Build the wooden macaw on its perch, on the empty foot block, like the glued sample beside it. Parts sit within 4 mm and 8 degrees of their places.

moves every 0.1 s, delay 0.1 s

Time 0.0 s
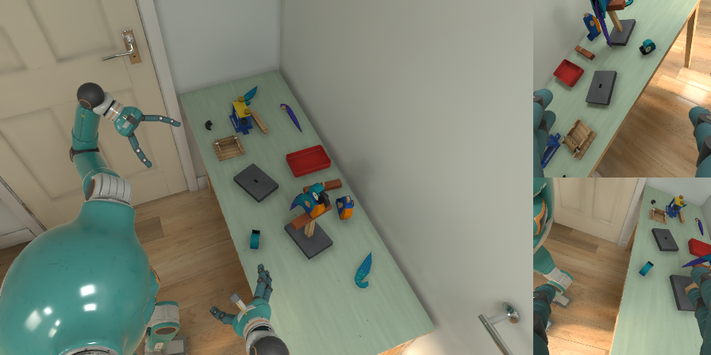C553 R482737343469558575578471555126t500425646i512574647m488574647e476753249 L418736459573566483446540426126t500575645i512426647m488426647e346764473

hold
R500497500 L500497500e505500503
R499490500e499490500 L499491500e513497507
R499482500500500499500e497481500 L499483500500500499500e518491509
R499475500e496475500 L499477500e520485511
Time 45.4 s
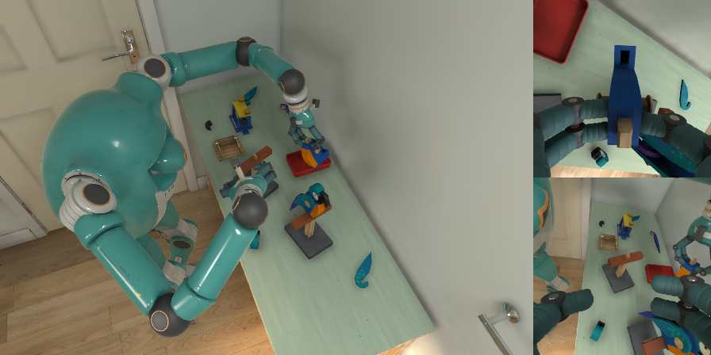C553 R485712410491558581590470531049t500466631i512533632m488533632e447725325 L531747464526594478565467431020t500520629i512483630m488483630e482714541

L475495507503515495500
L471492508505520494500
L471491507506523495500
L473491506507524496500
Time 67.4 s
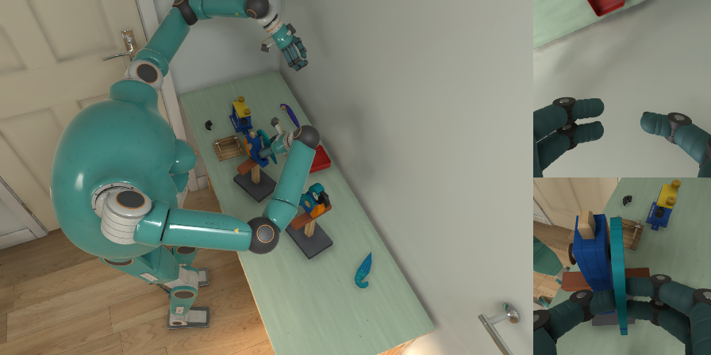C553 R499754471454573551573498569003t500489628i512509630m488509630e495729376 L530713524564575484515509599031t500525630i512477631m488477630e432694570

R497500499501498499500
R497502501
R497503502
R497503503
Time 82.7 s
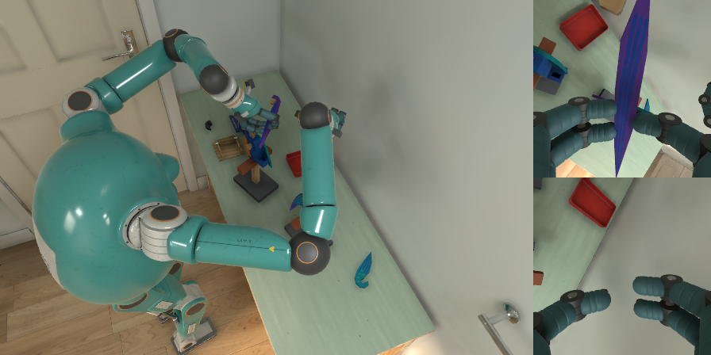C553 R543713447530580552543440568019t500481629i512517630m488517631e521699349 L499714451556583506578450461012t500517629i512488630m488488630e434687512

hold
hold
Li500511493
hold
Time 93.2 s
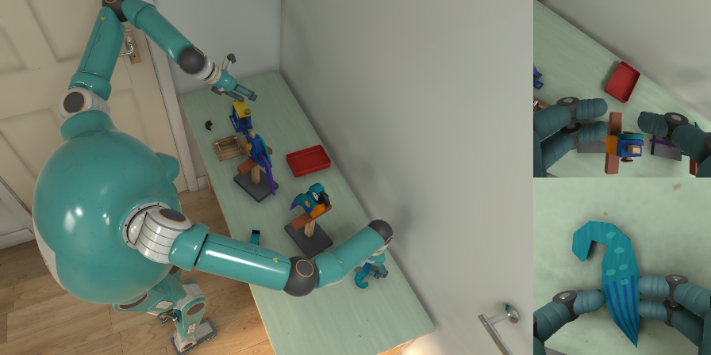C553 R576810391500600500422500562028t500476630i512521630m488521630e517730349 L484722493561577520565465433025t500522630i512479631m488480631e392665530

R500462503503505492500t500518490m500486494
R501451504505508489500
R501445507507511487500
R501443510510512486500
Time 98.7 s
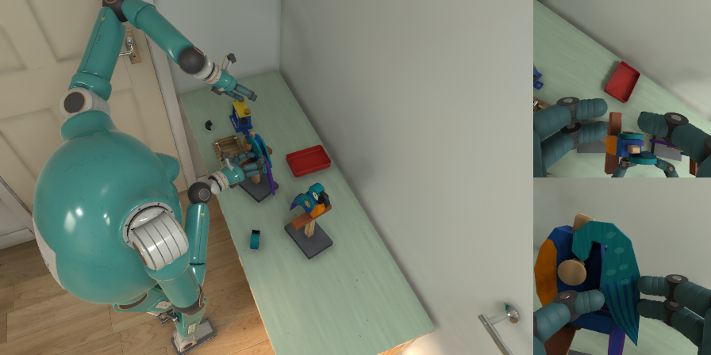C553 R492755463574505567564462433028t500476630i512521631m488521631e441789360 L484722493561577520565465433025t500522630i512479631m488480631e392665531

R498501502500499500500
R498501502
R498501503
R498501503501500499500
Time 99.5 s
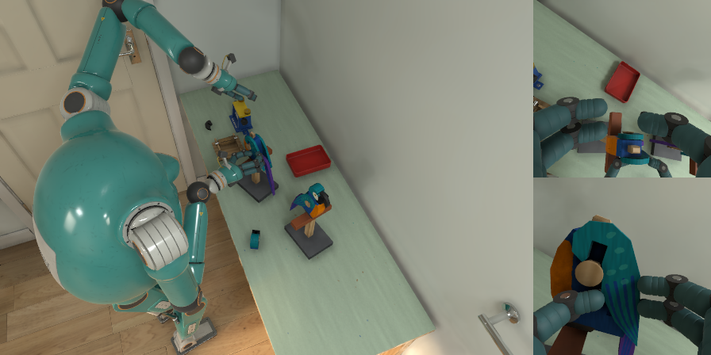C553 R490756466572503569565462434028t500476630i512521631m488521631e440789360 L484722493561577520565465433025t500522630i512479631m488480631e392665531

R500505500
R500505500
R500505500
R500505500
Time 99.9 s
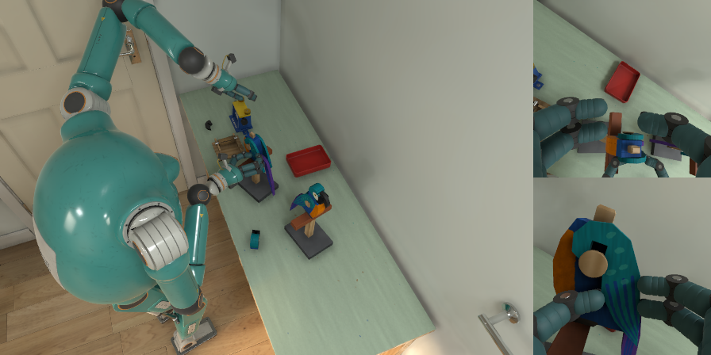C553 R490758466572503569565462434028t500476630i512521631m488521631e440789358 L484722493561577520565465433025t500522630i512479631m488480631e392665531

R500505500
hold
R500501500i500486494
hold
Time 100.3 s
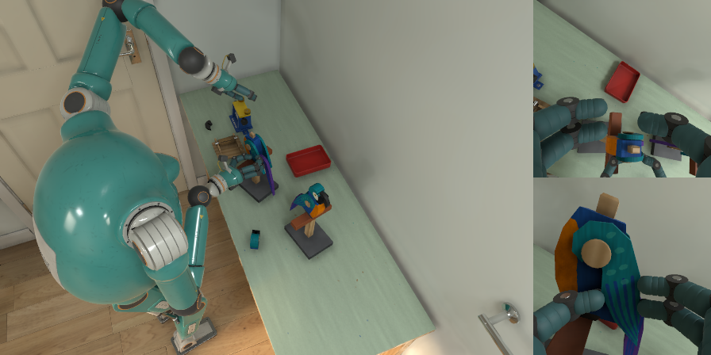C553 R490760466572503569565462434028t500476630i512521631m488521631e440789357 L484722493561577520565465433025t500522630i512479631m488480631e392665531

hold
Rt500514492i500489495m500489495
R499500501t500505498i500496499m500496499
Rt500499500i500501500m500501500
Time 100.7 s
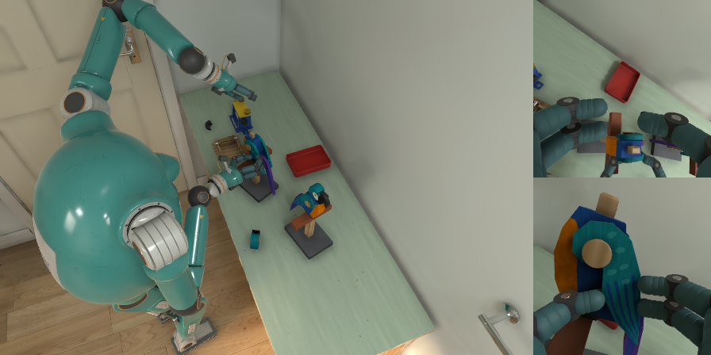C553 R490760466572503569565462434028t500476630i512521631m488521631e440789357 L484722493561577520565465433025t500522630i512479631m488480631e392665531

Rt500497500i500502500m500502500
Rt500496500i500504500m500504500
Rt500495500i500505500m500505500
R500500499t500495500i500506499m500506499 Lt500502500i500498500m500497500
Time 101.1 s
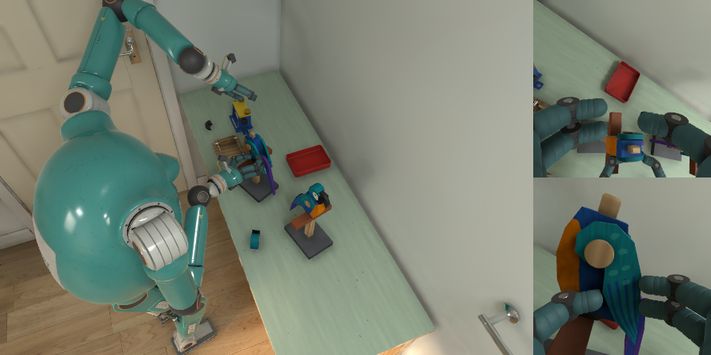C553 R490760466572503569565462434032t500474630i512523631m488523631e440789358 L484722493561577520565465433025t500522630i512479631m488480631e392665531

R496500496t500497500i500504499 Lt500510500i500490500m500489500
R492500492t500499500 Li500490500
R489498487m500501500
R490496484t500501500 L500500499
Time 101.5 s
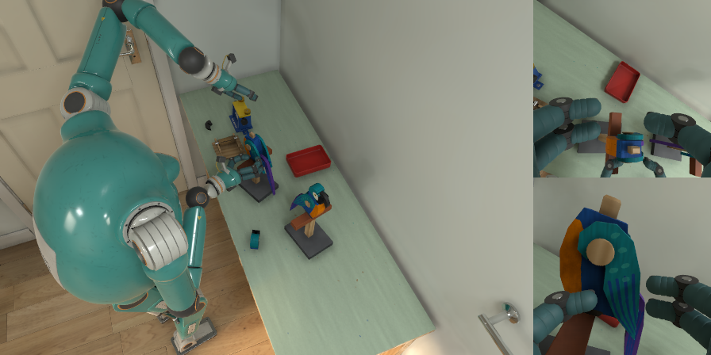C553 R488760464572503569565462434042t500470629i512528630m488528630e438789356 L484722493561577520565465433040t500529630i512472631m488472631e392665531

R504487483501500500500e508498487 L501496491499502502500
R523475482502500501500e526499492 L503490480498505506500
R538468483502500502500e538498499 L505486469496510512500
R544467485501500503500e546496505 L505486461493513517500
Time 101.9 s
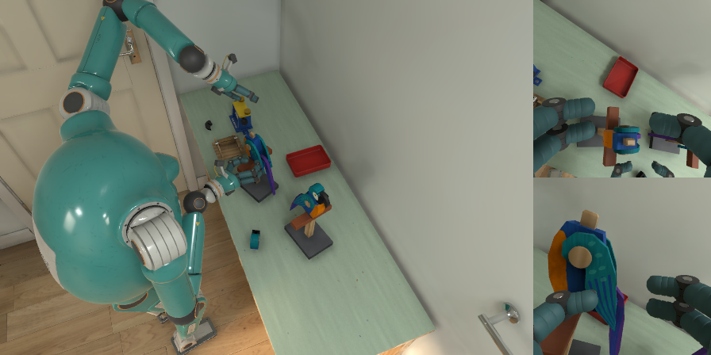C553 R490754457572502569565463433041t500470629i512529630m488529631e441788351 L484720488559579517564467431046t500532630i512469631m488469631e394663529

R547466488501500504500e553492509 L505487457492514520500
R548466490500500505500e557488511 L504491455492514522500
R549466492499500505500e559482512 L504495452492513523500
R549467493497499506500e559476510 L504500451493511524500
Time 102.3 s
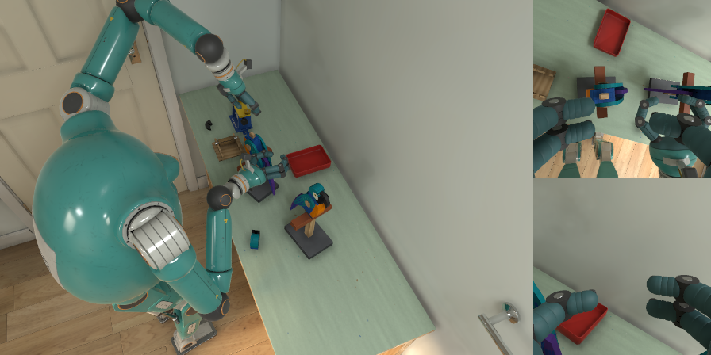C553 R510739451571505570567468434041t500471629i512529630m488529631e464785354 L485715469534594498557477421046t500532630i512469631m488469631e408659521

R549468493495499507500e559469508 L504510450494509525500
R549468493494498507500e556464506 L504519449495506525500
R550469492493498508500e552460504 L504530452496502523500
R549469491492497508500e549455503 L504539457498498521500
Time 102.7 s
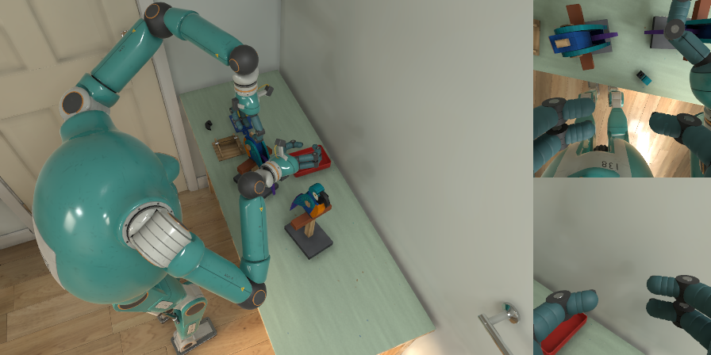C553 R532725448569516571572469437041t500471629i512529630m488529631e490771357 L486719447496599487552491415046t500532630i512469631m488469631e430663504

R548469488490497509500e544452500 L504546464499493518500
R547470484488497509500 L504551470499489515500
R539474478489497509500 L503553476499486511500
R528483473490497508500 L503556481499483507500
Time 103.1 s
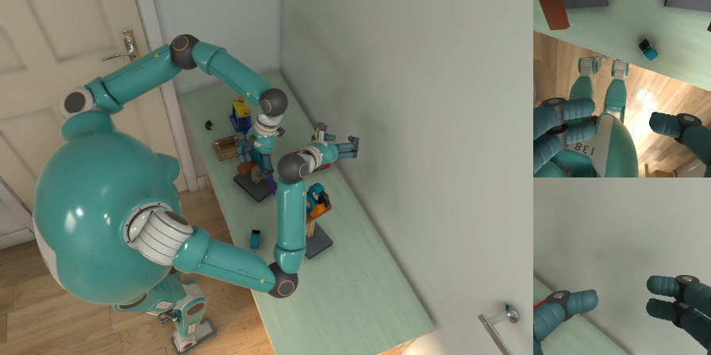C553 R554712442563536569578470445041t500471629i512529630m488529631e509750357 L486738430469594483560505420046t500532630i512469631m488469631e446677487

R512491465490497507500 L503556485499480504500
R499498459490497507500 L502557488499478502500
R491504461492498505500 L501558489498476499500
R487506467494499503500 L502558491497475497500
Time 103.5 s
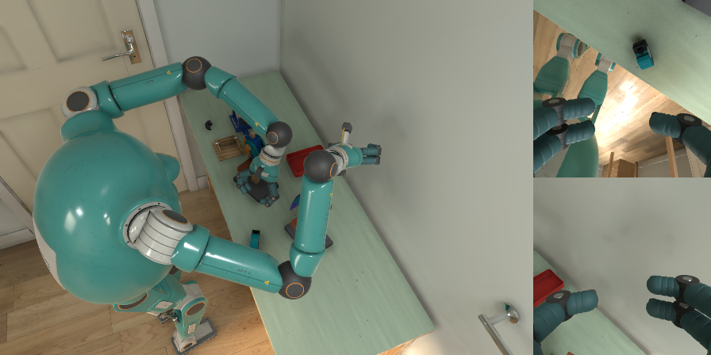C553 R560708427554553565584471453041t500471629i512529630m488529631e514739350 L487763422468590472580511441046t500532630i512469631m488469631e450692486

R490505481497500502500 L501556492496476495500e496522513
R496502494 L500553492496478494500
L500544492497482495500
L499535492497487496500
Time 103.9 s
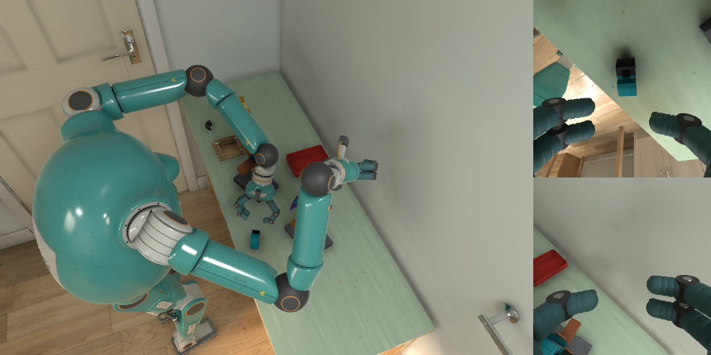C553 R556709418552558563585472455041t500471629i512529630m488529631e513739343 L488787418485590459596503473046t500532630i512469631m488469631e448703491

L499524494498493497500
L499516496
L500508498
L500503499
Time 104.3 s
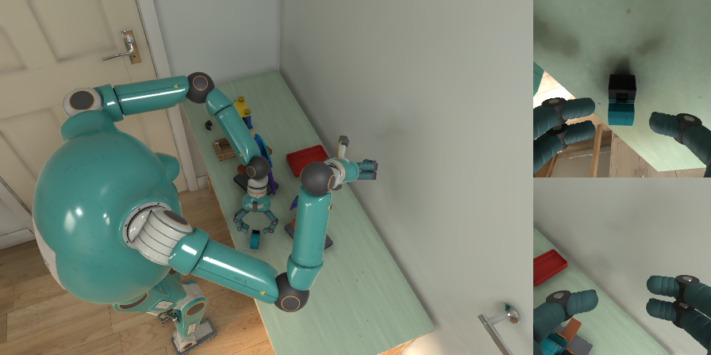C553 R556710418552558563585472455041t500471629i512529630m488529631e513739344 L488799415494589455599499486046t500532630i512469631m488469631e448709491

hold
hold
hold
L499505496
L498511491t500498500i500504500m500505500
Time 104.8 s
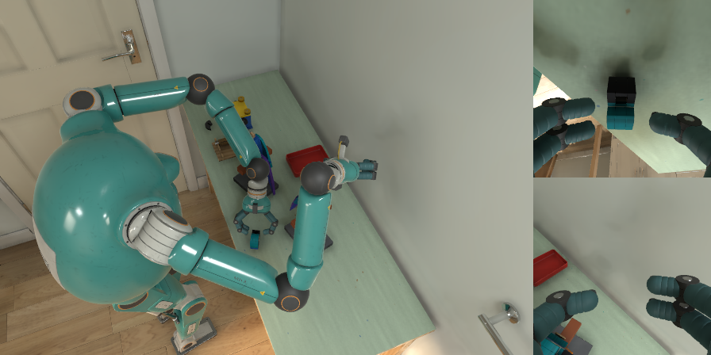C553 R556710418552558563585472455041t500471629i512529630m488529631e513739344 L488800415494589455599499486046t500532630i512469631m488469631e448710490

L498514490500499500500t500497500i500505500
L499512492i500505500m500505500
L499509494t500494500i500505500m500505500
L499507497i500505500m500505500
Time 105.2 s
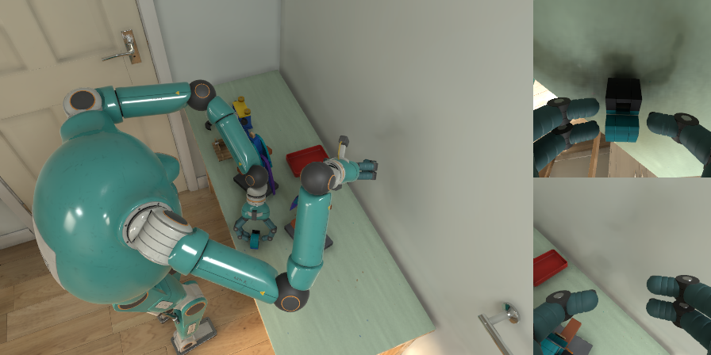C553 R556710418552558563585472455041t500471629i512529630m488529631e513739344 L487805411494589455599499486039t500530630i512473631m488473631e449713487

Li500505500m500505500
L500501499t500497500i500505500m500505500
Lt500497500i500505500m500505500
Lt500497500i500505500m500505500
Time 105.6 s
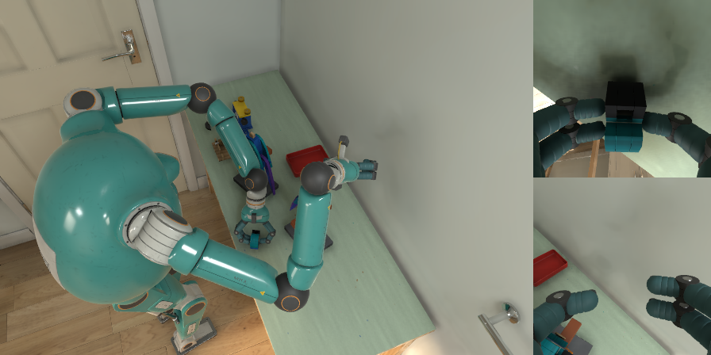C553 R556710418552558563585472455041t500471629i512529630m488529631e513739344 L487807410495589455599499487028t500525630i512479631m488479631e449715486

Lt500496500i500505500m500505500
Lt500500499i500501499m500501499
Lt500495497i500504498m500504498
Lt500490494i500508495m500508495
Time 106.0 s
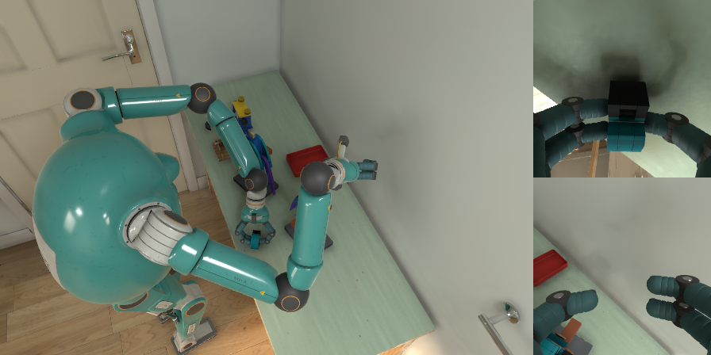C553 R556710418552558563585472455041t500471629i512529630m488529631e513739344 L487807410495589455599499487023t500523630i512483631m488483631e449715486

R501500498499500500500 L500499500t500486492i500511494m500511494
R506503491496500499500 L500493500t500487494
R512506482494501499500 L501485500500500499500t500486494i500512495m500512495
R518509473491501501500 L501472499502498497500
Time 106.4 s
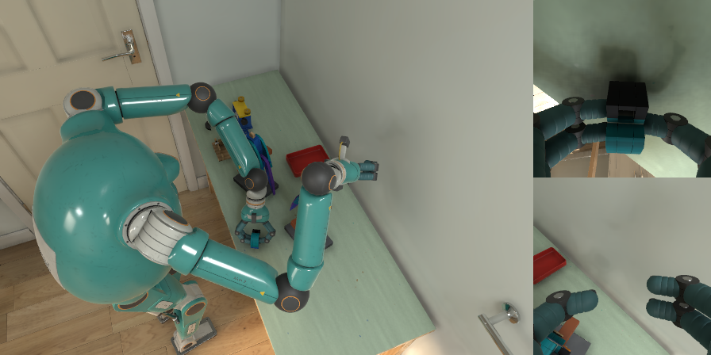C553 R557710416552559561585470456041t500471629i512529630m488529631e513738342 L487806410495589455599499487020t500521629i512484630m488484630e449714486

R522511467490501503500 L502459497504496494500
R524512464494499507500 L505449495506493491500t500487493
R524513465499498510500e495490477 L506443492507490489500
R520511470501498508500e494491478 L508440490507488488500e490417463
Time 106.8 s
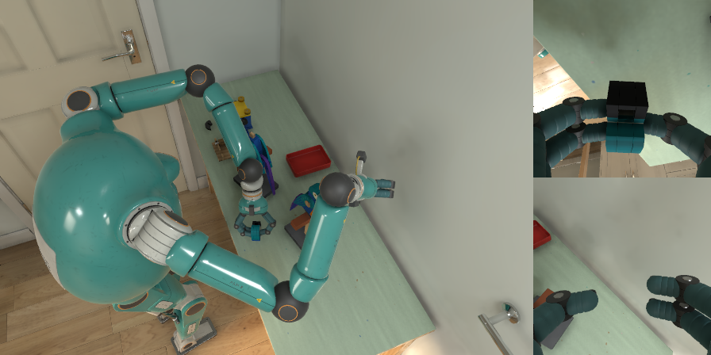C553 R566715403549569554586470460041t500471629i512529630m488529631e511735335 L488789409505592460599491493020t500521629i512484630m488484630e450694485

R514507477501499504500 L509440489506488489500e482424459
R508503488 L511440489504488491500
R503502497 L511441490502488493500
R500500501500500500500 L511441491500490495500
